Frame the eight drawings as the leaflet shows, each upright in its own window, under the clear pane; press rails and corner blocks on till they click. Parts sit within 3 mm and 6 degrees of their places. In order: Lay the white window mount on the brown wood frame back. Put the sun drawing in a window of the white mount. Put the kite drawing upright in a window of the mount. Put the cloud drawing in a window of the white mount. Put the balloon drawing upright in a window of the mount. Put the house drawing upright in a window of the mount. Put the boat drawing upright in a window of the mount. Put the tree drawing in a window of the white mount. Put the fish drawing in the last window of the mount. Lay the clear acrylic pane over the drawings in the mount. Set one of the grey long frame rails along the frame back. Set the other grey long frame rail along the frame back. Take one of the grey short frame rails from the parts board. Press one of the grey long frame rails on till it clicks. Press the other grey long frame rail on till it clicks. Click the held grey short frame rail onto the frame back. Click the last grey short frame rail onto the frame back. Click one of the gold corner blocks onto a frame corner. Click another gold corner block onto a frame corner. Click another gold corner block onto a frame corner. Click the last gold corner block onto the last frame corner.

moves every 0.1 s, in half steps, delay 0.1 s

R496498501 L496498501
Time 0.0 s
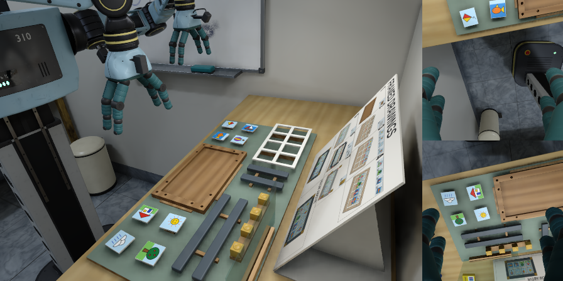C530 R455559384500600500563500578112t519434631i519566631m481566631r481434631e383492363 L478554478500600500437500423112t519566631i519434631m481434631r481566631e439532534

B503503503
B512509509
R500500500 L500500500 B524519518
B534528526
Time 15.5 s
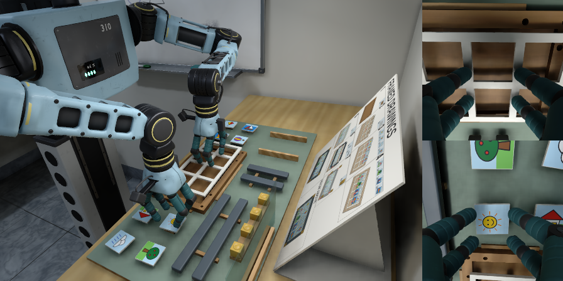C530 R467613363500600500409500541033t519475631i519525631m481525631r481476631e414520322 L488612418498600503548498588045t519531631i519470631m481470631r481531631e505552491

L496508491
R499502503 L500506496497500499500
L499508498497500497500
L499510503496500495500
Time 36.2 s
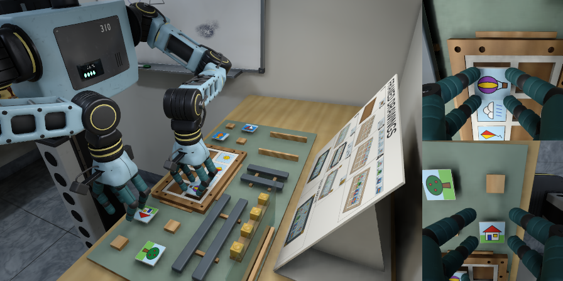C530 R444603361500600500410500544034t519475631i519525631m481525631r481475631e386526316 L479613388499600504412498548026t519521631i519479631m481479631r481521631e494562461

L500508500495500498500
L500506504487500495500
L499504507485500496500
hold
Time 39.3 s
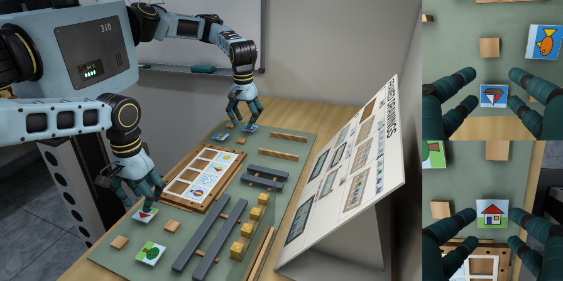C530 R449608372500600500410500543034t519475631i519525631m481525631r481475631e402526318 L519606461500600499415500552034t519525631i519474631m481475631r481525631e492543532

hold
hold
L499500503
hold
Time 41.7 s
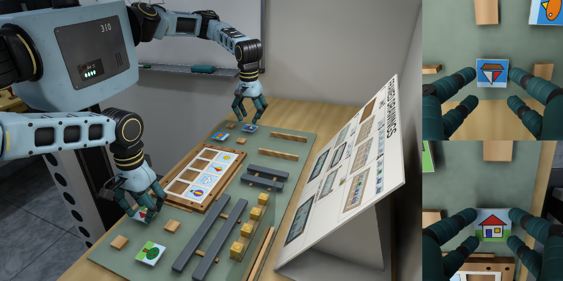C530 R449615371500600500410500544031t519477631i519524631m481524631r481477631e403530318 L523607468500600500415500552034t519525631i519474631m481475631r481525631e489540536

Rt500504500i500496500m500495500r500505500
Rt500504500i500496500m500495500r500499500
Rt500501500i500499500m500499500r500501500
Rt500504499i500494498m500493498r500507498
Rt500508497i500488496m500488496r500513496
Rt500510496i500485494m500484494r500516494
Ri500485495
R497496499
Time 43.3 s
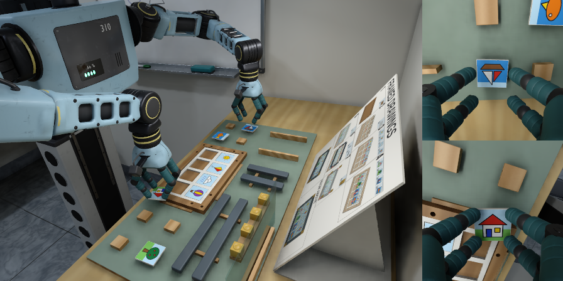C530 R459610386500600500401500512026t519479631i519521631m481521631r481479631e421527326 L523607468500600501415500552034t519525631i519474631m481475631r481525631e489540536

R586494650502384499500
R586498650502384499500
R587502647504384498500
R580506635503396497500
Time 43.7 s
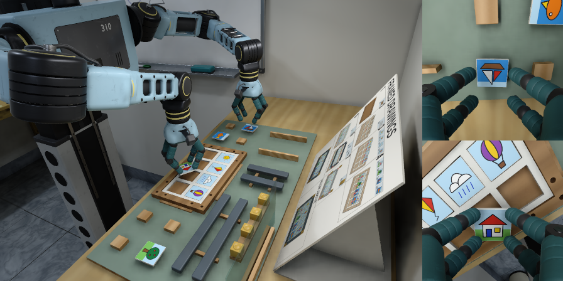C530 R473609410499600499413498451026t519479631i519521631m481521631r481479631e442529345 L523607468500600500415500552034t519525631i519474631m481475631r481525631e489540536

R566512615503416497500
R546514580503444497500
R525510546503470497500
hold
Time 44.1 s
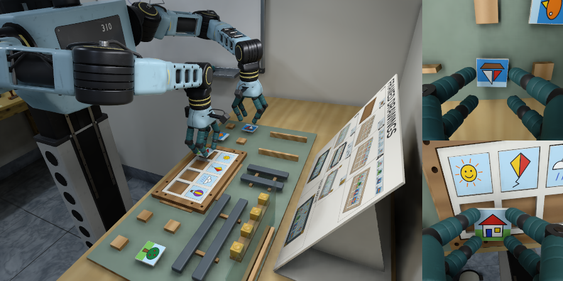C530 R485611429499600499447498415026t519479631i519521631m481521631r481479631e451533365 L523608468500600500415500552034t519525631i519474631m481475631r481525631e489540536

hold
hold
hold
R499512498509498500500 L497522499499502498500
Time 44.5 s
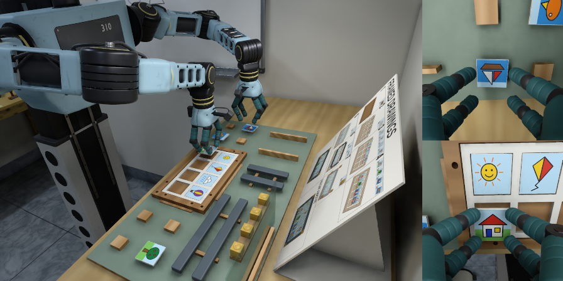C530 R486611432500600500452500412026t519479631i519521631m481521631r481479631e452534367 L523607468500600500415500552034t519525631i519474631m481475631r481525631e490540536

R499522498515498504500 L497542499499504498500
R500522496 L497546499
R501514493 L497536499500502500500
R498508496497500497500
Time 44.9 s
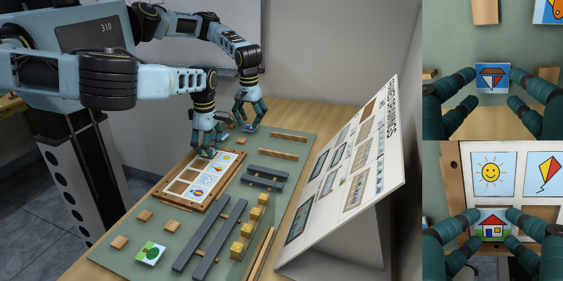C530 R487614432498600505453504412026t519479631i519521631m481521631r481479631e451536365 L523612468500600500416500553034t519525631i519474631m481475631r481525631e490542535

R498506501487500495500 L496508500
R496504502487500495500
hold
hold
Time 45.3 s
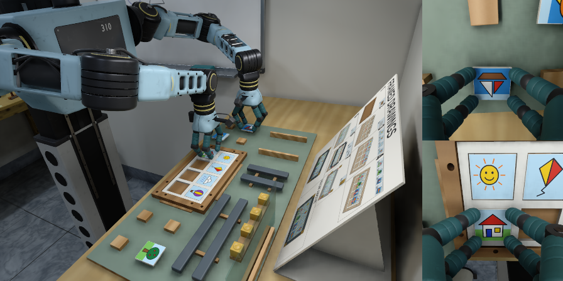C530 R487615431500600501453501412026t519479631i519521631m481521631r481479631e452536367 L523615468500600500416500554034t519525631i519474631m481475631r481525631e490542535

hold
hold
hold
R497500499t500509497i500486495m500486495r500514495 Lt500495500i500505500m500505500r500496500
R497502499t500503499i500493498m500493498r500507498 L497500499
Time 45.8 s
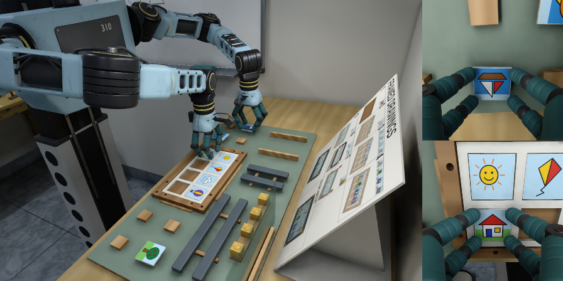C530 R487615431500600500453500412026t519479631i519521631m481521631r481479631e452536368 L523615468500600500416500554034t519525631i519474631m481475631r481525631e490542535

R497500499t500498500i500501499m500501499r500499499 Lt500495500i500505500m500505500r500496500
R497498499t500496501i500504500m500504500r500496500 Lt500495500i500505500m500505500r500496500
R498486501t500495501m500505500r500496500 Lt500501500i500505500m500500501r500496500
R496474495500502500500t500497500m500506500 Lt500499500i500501500m500501500r500499500
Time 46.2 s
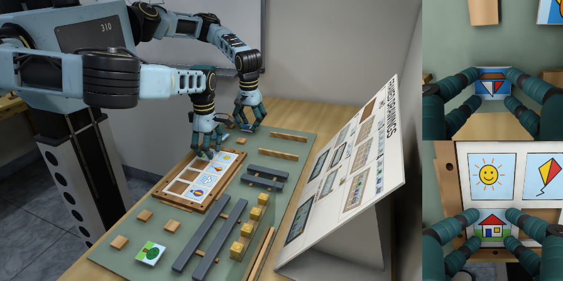C530 R487616431500600500453500412028t519478631i519522630m481521631r481478631e452536368 L522615468500600500416500554026t519521631i519479631m481479631r481521631e490542535

R488466470500510500500m500502500 Lt500495498i500507497m500507497r500494498
R479466439500520500500 L497500499t500491497i500512495m500513495r500488496
R467470401500538500500 L497492499t500489496i500516494m500516494r500485495
R457476372500556500500 L496484495500502500500
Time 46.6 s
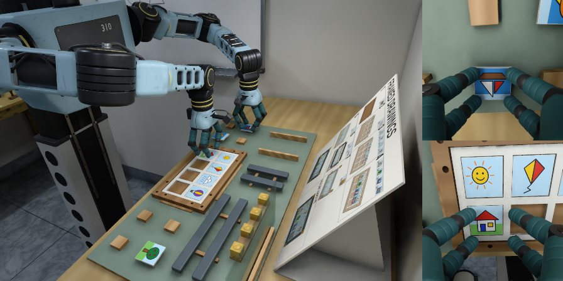C530 R486611428500600500449500414034t519475631i519525631m481526631r481475631e451533363 L523615468500600500416500554026t519521631i519479631m481479631r481521631e490542535

R449480356500570500500 L480476476500510500500
R446484349501576502500e420472378 L458472451500524500500
R445486347499580503500e409472388 L432476419500546500500
R445490347499582503500 L415480396500566500500
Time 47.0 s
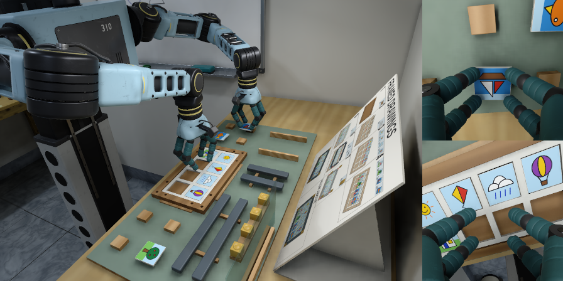C530 R479608407501600500423501436034t519475631i519525631m481525631r481475631e441529344 L520612465500600500418500558026t519521631i519479631m481479631r481521631e490543534

R447490346499582503500 L404484383500582500500
R446492344499584503500 L400488379500588500500
R446494344499584503500 L397492378500592500500e545546391
R444496345499584503500e370494439 L397494376500594500500e541542378
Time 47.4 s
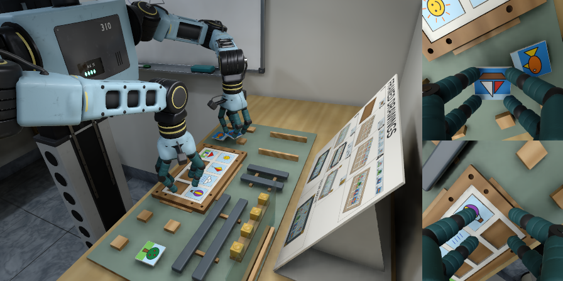C530 R471606382501600500403501476034t519475631i519525631m481525631r481475631e423525327 L506610448500600500448500585026t519521631i519479631m481479631r481521631e496549523

R445500347498582501500e370496452 L397496376500596500500e535536365
R448502350498578501500 L397498378500596500500
R453508370498566501500 L397502378500594500500
R463512396499550503500 L399504381498590501500
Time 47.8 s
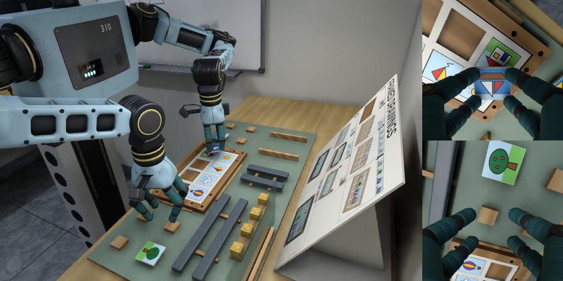C530 R463606357501600500402501521034t519475631i519525631m481525631r481475631e402525318 L490609428500600501498499600026t519521631i519479631m481479631r481521631e502556503

R474510435498530501500 L413510397498574501500
R487506466 L430514420498556501500
L456512452498534501500
R498500501500502500500
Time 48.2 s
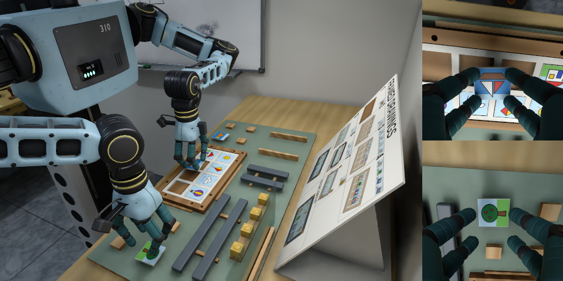C530 R458608343500600500409500542034t519475631i519525631m481525631r481475631e391526316 L476610410501600501541499591026t519521631i519479631m481479631r481521631e502559481

R499498503
L498500501
hold
hold
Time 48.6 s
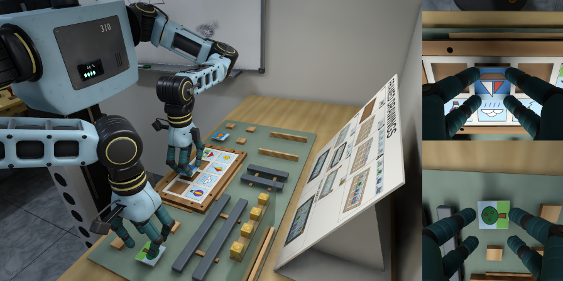C530 R458608343500600500410500543034t519475631i519525631m481525631r481475631e391526316 L473611407500600500548500588026t519521631i519479631m481479631r481521631e501560478

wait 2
R501498506 L500500504
hold
L502500504
hold
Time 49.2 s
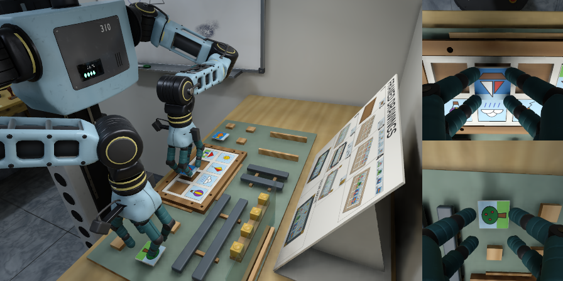C530 R458608343500600500410500543034t519475631i519525631m481525631r481475631e391526316 L473611407500600500548500588026t519521631i519479631m481479631r481521631e501560478

hold
L499498503
hold
R498510501 L499506503504500500500
R496532502 L499518503511500504500
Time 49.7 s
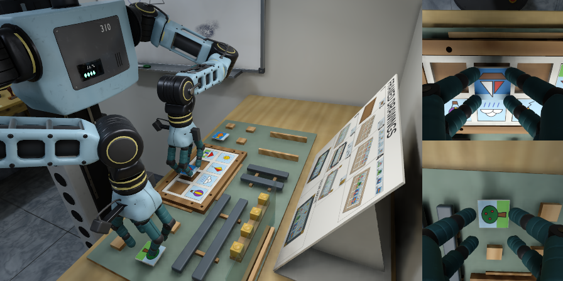C530 R458608343500600500410500543034t519475631i519525631m481525631r481475631e391526316 L473611407500600500548500588026t519521631i519479631m481479631r481521631e501560478

R496544502 L500522500515500504500
R496542502 L500518496
R498528501 L500510496503500501500
L500506500490500498500
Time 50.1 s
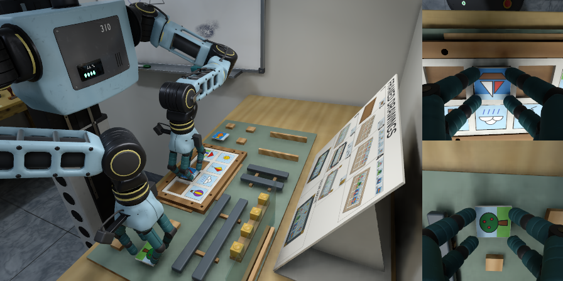C530 R458614343500600500410500543034t519475631i519525631m481525631r481475631e393528316 L473615407498600507548495588026t519521631i519479631m481479631r481521631e500560475

L498504505485500496500
hold
hold
L499500503
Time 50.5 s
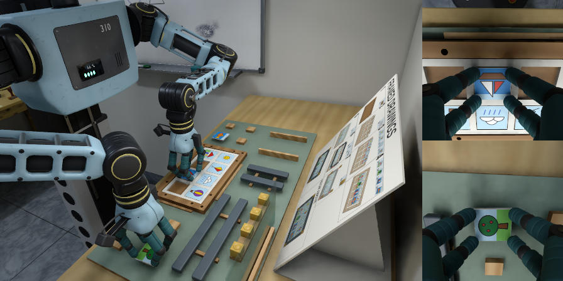C530 R458615343500600500410500543034t519475631i519525631m481525631r481475631e393529316 L473615407500600501548499588026t519521631i519479631m481479631r481521631e500561477

hold
hold
Rt500504500i500495500m500495500r500505500 L499500503i500516495
L499502503t500493498i500511497m500511497r500490497
R499500503t500504500m500495500r500505500 Lt500499499i500503499m500503499r500498499
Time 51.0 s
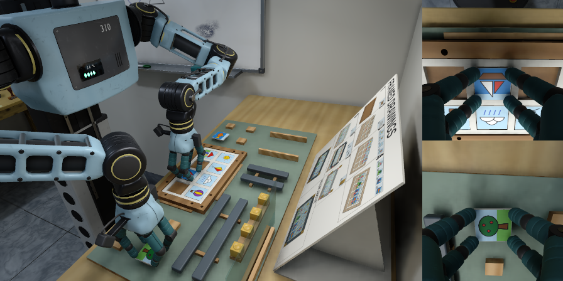C530 R458615343500600500410500543033t519476631i519524631m481524631r481476631e393529316 L473615407500600501548499588026t519521631i519479631m481479631r481521631e500561478

Rt500504500i500495500m500495500r500505500 L501498502t500504500i500497500m500497500r500503500
Rt500505500m500499500r500501500 L501486502t500504500i500496500m500495500r500504500
Rt500502499i500497499m500496499r500504499 L503474507t500504500i500495500r500504500
Rt500505498i500491497m500491497r500509497 L512464530500502500500t500502500i500497500
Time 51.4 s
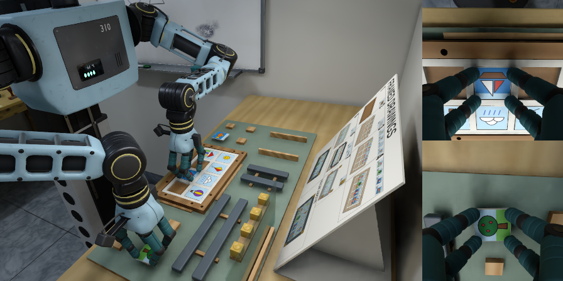C530 R458615343500600500410500543026t519479631i519521631m481521631r481479632e393529316 L473615407500600500548500588030t519523631i519477631m481478631r481523631e500561478

R499500503t500509497i500486495m500485495r500515495 L524462562i500499500m500499500r500501500
R499492503i500485494m500484494r500516494 L543466599500504500500
R499484507498502501500t500510497 L558470630500506500500e516458640
R508476532 L566476648500506500500
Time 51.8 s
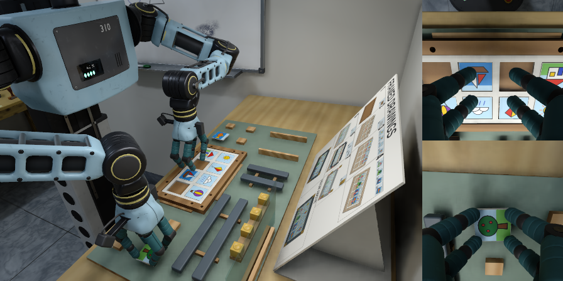C530 R458615343500600500410500543026t519479631i519521631m481521631r481479631e393529316 L477609414500600500549500587034t519525631i519475631m481475631r481525631e503558486

R516472563i500485495e542488505 L567482656500506500500
R527474602e572488513 L568488658502506499500
R537478628500502500500e599492523 L567494656502506499500
R543486645e617496534 L558502636503506501500
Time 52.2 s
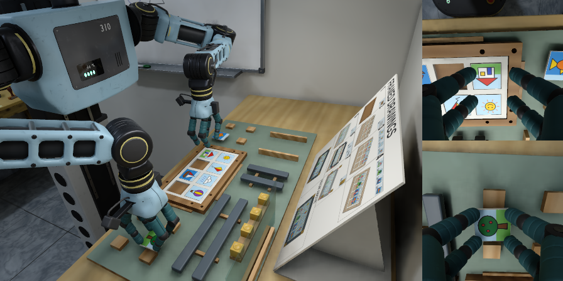C530 R460611351500600500410500543026t519479631i519521631m481521631r481479631e398527317 L488606438500600499552501586034t519525631i519475631m481475631r481525631e501549513

R543490652500504500500 L546510609
R542492654 L527510569
R542494654502504499500
R542498654
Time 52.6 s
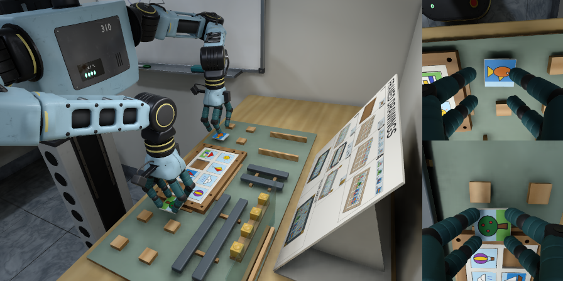C530 R467609375500600499411500545026t519479631i519521631m481521631r481479631e417527324 L496607457500600499554501584034t519525631i519475631m481475631r481525631e493541532

R542500654
R542502654502504499500e603520604
R541504651e594518613
R534510632
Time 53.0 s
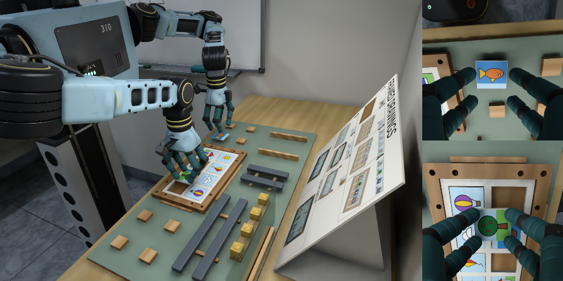C530 R474609399499600499411500546026t519479631i519521631m481521631r481479631e436530338 L497608458500600500554500584034t519525631i519475631m481475631r481525631e492540533

R526516605
R517512565
hold
R502502510
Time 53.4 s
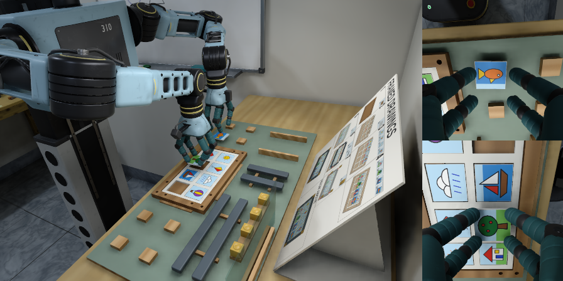C530 R479611418499600499412500547026t519479631i519521631m481521631r481479631e447533353 L497608458500600500554500584034t519525631i519475631m481475631r481525631e492541533

hold
hold
hold
hold
hold
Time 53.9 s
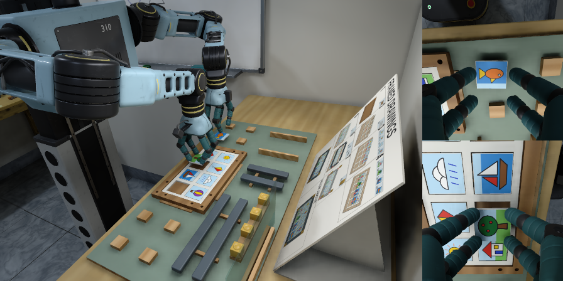C530 R480611420500600499412500547026t519479631i519521631m481521631r481479631e447534355 L497608458500600500554500584034t519525631i519475631m481475631r481525631e492541533

R496500495 L497498497
hold
hold
hold
hold
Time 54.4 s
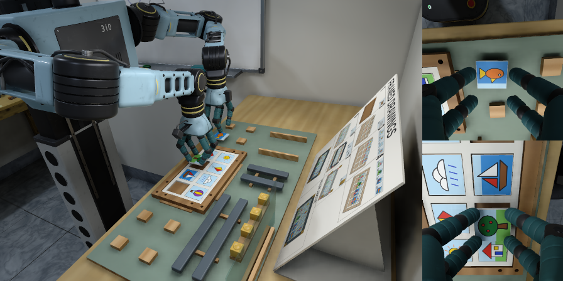C530 R480612419500600500412500547026t519479631i519521631m481521631r481479631e447534354 L496608458500600500554500584034t519525631i519475631m481475631r481525631e492541533

R497512497509502500500 L497522497
R497522497515502504500 L498542496
R497522493515502504500 L498546496
R498514492 L497536499
R498508496497500497500
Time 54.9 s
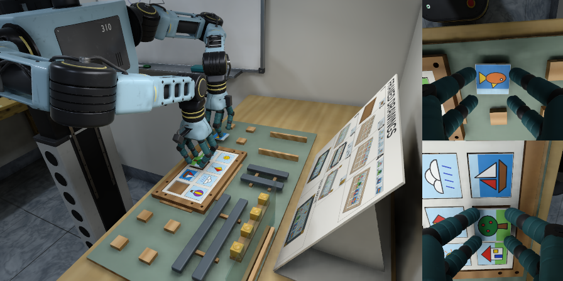C530 R480614419498600505412496548026t519479631i519521631m481521631r481479631e446536352 L497612458500600500554500584034t519525631i519475631m481475631r481525631e492543532

R496506502487500495500 L496508502
R496504502487500495500
hold
hold
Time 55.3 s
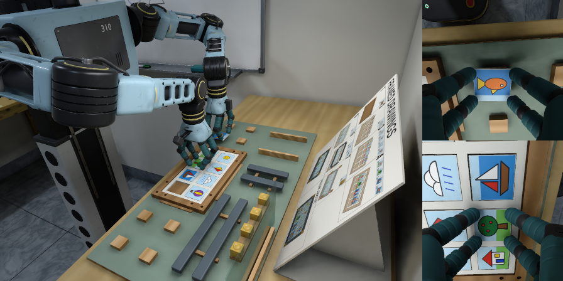C530 R480615419500600502412499548026t519479631i519521631m481521631r481479631e446536353 L496615458500600500554500584034t519525631i519475631m481475631r481525631e492543532

hold
R497500499 Lt500496500i500505500m500505500r500495500
R497502499t500506498i500489497m500489496r500511496 L497500499
Rt500501500i500498499m500497499r500502499 Lt500496500i500505500m500505500
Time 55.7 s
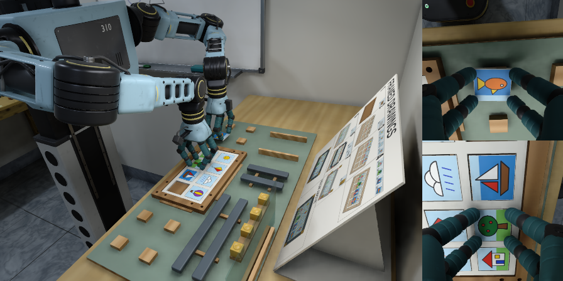C530 R480616419500600501412500548026t519479631i519521631m481521631r481479631e447536354 L496615458500600500554500584033t519525631i519476631m481475631r481524631e492543532

R497498499t500497500i500503500m500503500r500496500 Lt500496500i500505500m500505500r500495500
R497486499t500496500i500505500m500504500 Lt500498500i500505500m500505500
R500474496t500495500m500505500r500495500 Lt500500501i500501500m500501500r500499500
R508460474t500498500m500503500r500498500 Lt500496499i500506498m500506498r500494498
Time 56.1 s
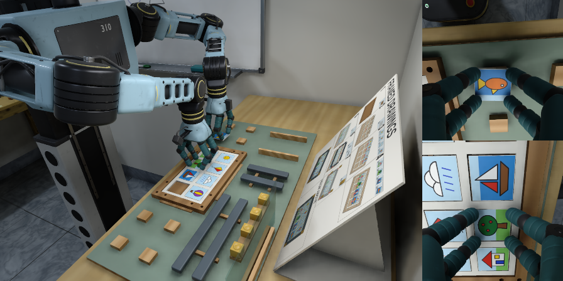C530 R480615419500600500412500548030t519477631i519523631m481523631r481477631e447536354 L496615458500600500554500584026t519521631i519479631m481479632r481521631e492543532

R519452445i500501500m500501500 Lt500492498i500512496m500512496r500488496
R531446409 L499494498t500490496i500516494m500516494r500484494
R539442383 L495484494
R544442365498500501500 L484476470
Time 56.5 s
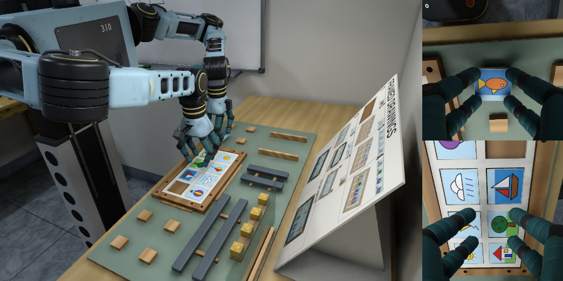C530 R482608412500600501412500548035t519475631i519525631m481525631r481475631e444532349 L496615458500600500554500584025t519521631i519479631m481479631r481521631e492543532

R547442359 L468472440500498500500
R548444357 L450474402500496500500
R549446354 L437478373e556552368
R548448355 L429484355499496498500e553554342
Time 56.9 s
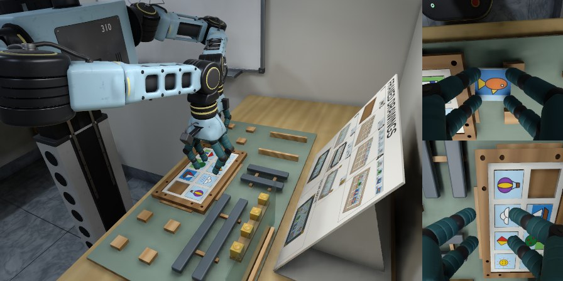C530 R490599390500600500412500548035t519475631i519525631m481525631r481475631e436527338 L493611450500600500553500585026t519521631i519479631m481479631r481521631e496546526

R549450354 L425488347499496498500
R548450355499498498500 L423492348499494498500
R548452355 L423494348
R548454355 L422498349498494501500
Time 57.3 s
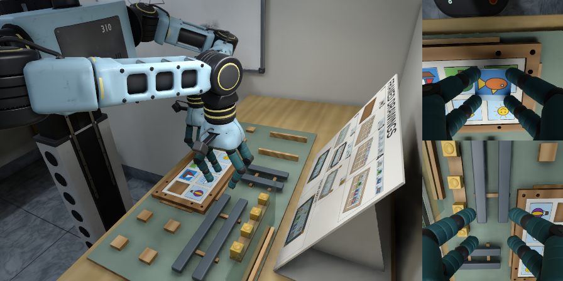C530 R499591366500600501412499548035t519475631i519525631m481525631r481475631e431524333 L482609426500600501551499586026t519521631i519479631m481479631r481521631e503555499

R548458357 L425504352
R543470374 L434510372497496499500
R533482399 L449516398
R521492440 L466512436
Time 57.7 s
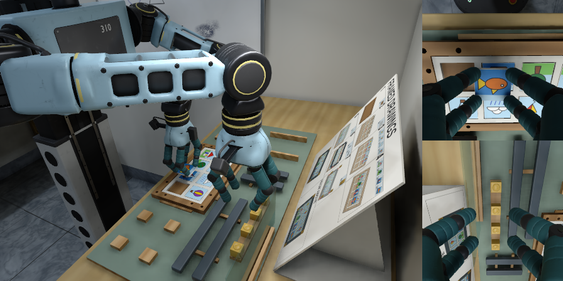C530 R507584343500600501412499547035t519475631i519525631m481525631r481475631e431523333 L470610402500600501549499587025t519521631i519479631m481479631r481521631e500560472

R511496471
hold
R501498502
L499500503498500501500
